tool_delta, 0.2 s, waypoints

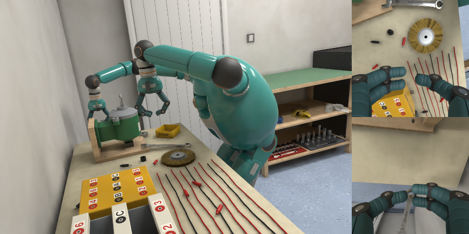R -449 395 1288, -4 100 5, -91 -2 -41, 6, tips 0 -13 130, 12 10 131, -12 10 131. L -112 263 905, 0 100 0, 100 0 -7, 14, tips 0 16 130, 12 -15 131, -12 -15 131. Base. Camera 1282, -3 29 96, 99 12 0

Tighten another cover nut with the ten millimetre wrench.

R496499493497499474494t500507497i500494497m500493496 L500500500500500500499t500499500i500500500m500500500 B500500500
